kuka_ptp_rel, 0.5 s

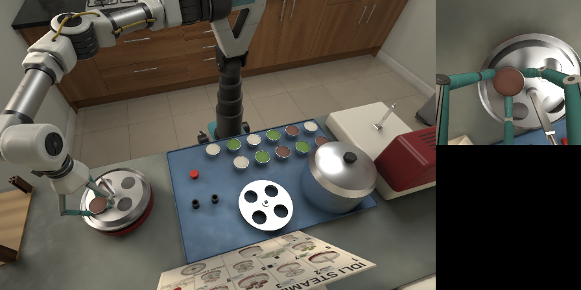R joints 109 71 -118 53 -79 84 40, 527 -656 88, 0 0 -100, -49 87 1, 49, tips 0 -31 199, 28 16 199, -26 16 200. Torso joints 340. Base. Camera 922 -424 734, -58 21 -79, 36 93 -1

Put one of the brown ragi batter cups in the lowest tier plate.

GRIP(58.1)
SET_thumb({thumb_x 0.0, thumb_y -8.0, thumb_z 0.6})
SET_index({index_x 7.3, index_y 4.4, index_z 0.7})
SET_middle({middle_x -8.5, middle_y 4.7, middle_z 0.7})
